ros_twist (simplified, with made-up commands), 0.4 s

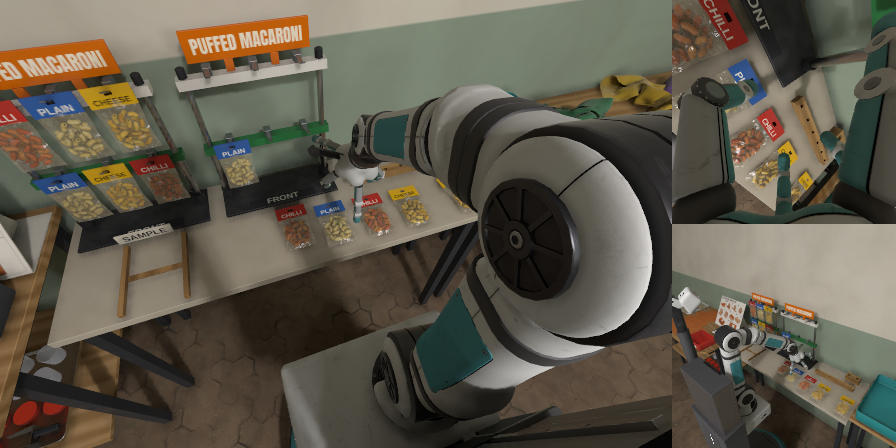R 536 -56 150, 55 -2 -84, 15 -98 13, 102, tips 0 -59 146, 113 -36 129, 35 47 147, -34 47 146, -112 -36 129. Base. Camera 11 162 680, 58 -20 -79, -33 -94 0

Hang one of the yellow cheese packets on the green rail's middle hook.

twist: {linear: {x: -0.072, y: -0.209, z: -0.061}, angular: {x: 0.00, y: 0.61, z: -0.22}}
gripper: {position: 0.102}
thumb: {thumb_x: 0.000, thumb_y: 0.000, thumb_z: 0.000}
index: {index_x: 0.000, index_y: 0.000, index_z: 0.000}
middle: {middle_x: 0.000, middle_y: 0.000, middle_z: 0.000}
ring: {ring_x: 0.000, ring_y: 0.000, ring_z: 0.000}
little: {little_x: 0.000, little_y: 0.000, little_z: 0.000}
cmd_vel: {linear: {x: 0.000, y: 0.000}, angular: {z: 0.000}}
